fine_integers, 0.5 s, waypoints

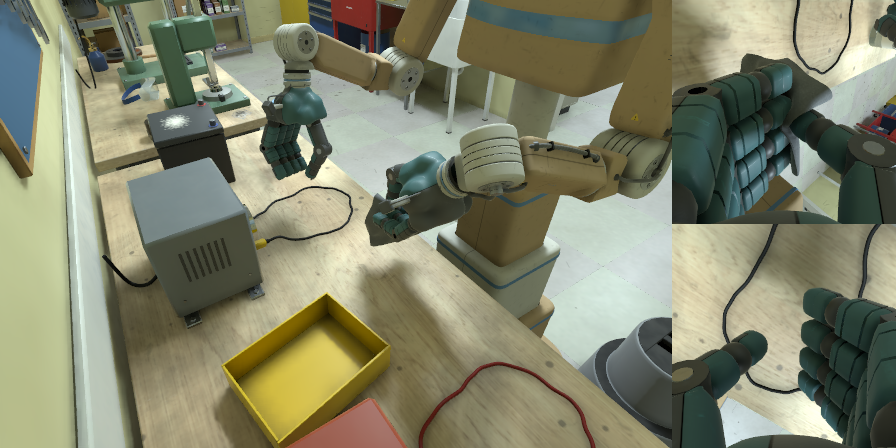R 516 -205 1041, 17 20 -96, 51 -86 -9, 30, tips 0 -29 180, 43 26 183, 14 26 183, -14 26 183, -43 26 183. L 437 71 1056, -1 -69 -72, -1 -72 69, 0, tips 0 19 180, 43 -4 184, 14 -4 184, -14 -4 184, -43 -4 184. Camera 823 552 1514, -36 -69 -63, -87 50 -6
51627,-20539,104121,-28712,-7699,-3331,2988,0,-2927,18039,4273,2641,18314,1424,2641,18314,-1425,2641,18314,-4273,2641,18314,43656,7052,105601,23786,-107,-34,0,0,1862,18015,4273,-366,18355,1424,-367,18355,-1424,-369,18356,-4273,-364,18354

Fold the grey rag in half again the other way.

51610,-20539,104121,-28703,-7695,-3335,3021,0,-3001,18047,4273,2651,18309,1424,2651,18309,-1424,2651,18309,-4273,2651,18309,43639,7067,105591,23785,-112,-32,4,0,1105,17765,4273,-82,18249,1424,-83,18250,-1424,-83,18250,-4273,-81,18249
